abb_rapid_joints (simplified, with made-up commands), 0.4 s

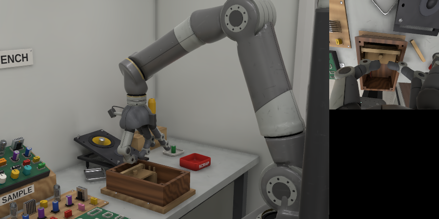R joints -7 13 -6 105 -19 72 61, 552 14 896, 0 -1 -100, 18 -98 1, 16, tips 0 -21 158, 30 124 157, 0 18 160, -30 123 159. Torso joints 573. Base. Camera -342 869 1341, 66 -72 -23, -74 -68 1
MoveAbsJ [-6.9,13.5,-5.7,105.2,-19.4,72.2,60.8], v10, fine, tool0;
g_MoveTo 16.0;
Set_thumb [0.0,-20.9,157.9];
Set_index [30.3,124.0,157.1];
Set_middle [0.0,18.4,159.7];
Set_ring [-30.3,122.9,158.6];
Set_torso [573.0];
Set_base [0.0,0.0,0.0];

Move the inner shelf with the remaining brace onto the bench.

MoveAbsJ [-7.7,13.5,-5.6,105.1,-19.0,72.6,63.6], v30, fine, tool0;
g_MoveTo 15.5;
Set_thumb [0.0,-20.8,157.9];
Set_index [30.3,124.9,157.2];
Set_middle [0.0,18.2,159.6];
Set_ring [-30.3,125.4,156.4];
